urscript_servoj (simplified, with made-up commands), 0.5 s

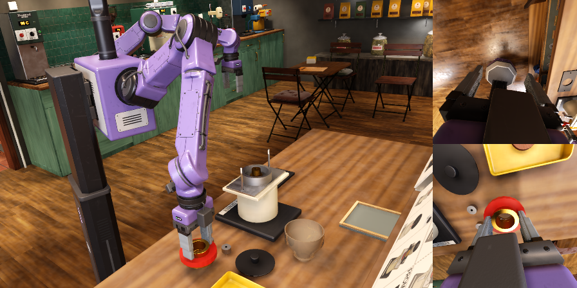R joints 153 47 -90 111 63 -40 -57, 14 -633 73, 0 0 -100, -94 -33 0, 58. L joints 130 -7 29 64 5 -82 55, 585 34 254, 0 0 -100, 0 -100 0, 94. Torso joints 774. Base. Camera -286 -1295 633, 46 80 -38, 85 -52 -8
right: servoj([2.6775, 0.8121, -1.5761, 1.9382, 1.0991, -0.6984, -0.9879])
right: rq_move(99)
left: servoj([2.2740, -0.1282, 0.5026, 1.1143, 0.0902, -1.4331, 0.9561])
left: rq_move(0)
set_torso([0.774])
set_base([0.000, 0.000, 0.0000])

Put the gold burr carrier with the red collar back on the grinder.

right: servoj([2.5960, 0.4439, -1.5417, 2.0961, 1.0525, -0.8965, -0.7256])
right: rq_move(126)
left: servoj([2.2740, -0.1263, 0.5016, 1.1188, 0.0878, -1.4276, 0.9534])
set_torso([0.775])
